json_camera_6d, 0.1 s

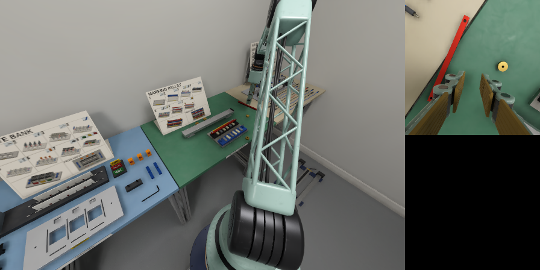R 373 -278 1126, -1 72 70, -43 63 -65, 32. Camera 717, 0 -70 -72
{"arm": {"position": [0.373, -0.278, 1.126], "rotation": [0.904, 0.304, -0.299, -0.427, 0.628, -0.651], "gripper": 0.032}}

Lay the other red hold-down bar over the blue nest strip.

{"arm": {"position": [0.408, -0.303, 1.158], "rotation": [0.780, 0.452, -0.434, -0.626, 0.558, -0.544], "gripper": 0.032}}
